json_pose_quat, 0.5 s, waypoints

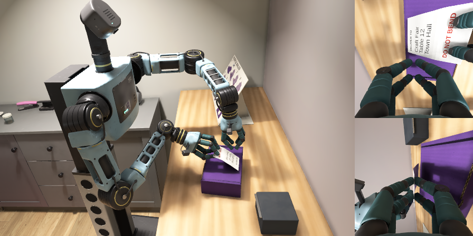R 457 -19 991, 91 -3 -40, -40 2 -91, 0, tips 18 -5 131, 19 6 130, -19 6 129, -19 -6 129. L 527 44 985, 14 -1 -99, -99 4 -14, 4, tips 19 10 131, 19 -10 131, -19 -10 131, -19 10 131. Base. Camera 526 -848 1643, -21 84 -51, 98 19 -9
{"right": {"position": [0.457, -0.019, 0.991], "rotation": [0.379, -0.580, 0.605, -0.392], "gripper": 0.000, "thumb": [0.018, -0.005, 0.131], "index": [0.019, 0.006, 0.130], "middle": [-0.019, 0.006, 0.129], "ring": [-0.019, -0.006, 0.129]}, "left": {"position": [0.527, 0.044, 0.985], "rotation": [0.046, -0.691, 0.720, -0.051], "gripper": 0.004, "thumb": [0.019, 0.010, 0.131], "index": [0.019, -0.010, 0.131], "middle": [-0.019, -0.010, 0.131], "ring": [-0.019, 0.010, 0.131]}, "base": [0.000, 0.000, 0.000]}

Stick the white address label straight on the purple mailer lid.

{"right": {"position": [0.458, -0.020, 0.991], "thumb": [0.018, 0.003, 0.126], "index": [0.019, -0.007, 0.124], "middle": [-0.019, -0.003, 0.124], "ring": [-0.019, 0.003, 0.124]}, "left": {"rotation": [0.047, -0.695, 0.716, -0.051], "index": [0.019, -0.011, 0.131]}}
